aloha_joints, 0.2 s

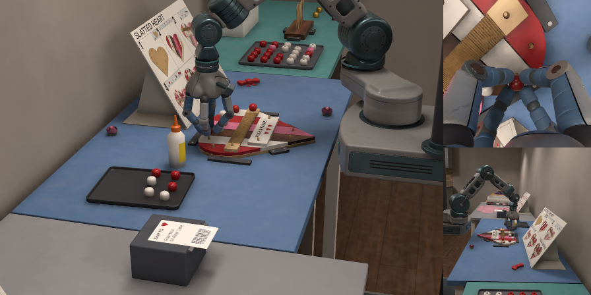R joints 57 -84 32 99 0 48 20, 517 45 49, 0 0 -100, 99 11 0, 17, tips 0 -19 155, 18 0 155, 0 17 155, -17 0 155. Torso joints 580. Base. Camera 2 1707 783, 25 -87 -41, -96 -27 -1
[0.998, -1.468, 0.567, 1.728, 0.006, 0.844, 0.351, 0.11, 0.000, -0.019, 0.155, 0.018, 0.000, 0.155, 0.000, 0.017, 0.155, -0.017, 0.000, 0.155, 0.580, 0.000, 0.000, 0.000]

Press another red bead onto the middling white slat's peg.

[0.997, -1.467, 0.578, 1.731, 0.006, 0.830, 0.351, 0.01, 0.000, -0.016, 0.154, 0.010, 0.000, 0.151, 0.000, 0.010, 0.152, -0.010, 0.000, 0.152, 0.580, 0.000, 0.000, 0.000]
